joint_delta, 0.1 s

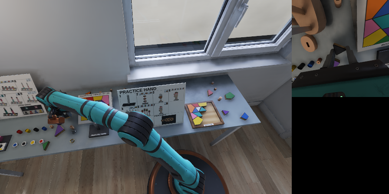R joints -39 33 70 0 76 -120, 766 578 60, 0 0 -100, -35 -94 0, 34. Camera 140 298 898, 51 -26 -82, -45 -89 1

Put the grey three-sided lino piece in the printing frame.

R502441569500491553498
